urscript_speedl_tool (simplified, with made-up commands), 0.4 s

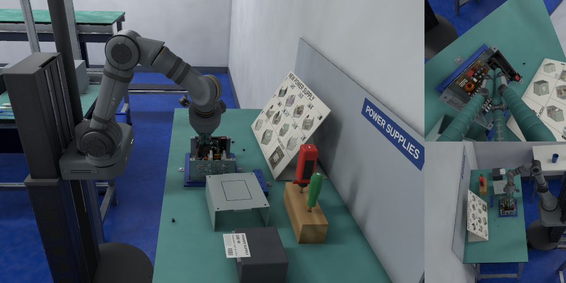R -10 579 1061, 0 83 55, -9 -55 83, 5. Base. Camera 688, 1 48 88, 100 -3 0

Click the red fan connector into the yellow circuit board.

speedl(in_tool([0.011, -0.034, 0.023, -0.45, -0.04, 0.20]), a=5)
rq_move(240)
set_base([0.000, 0.000, 0.000])
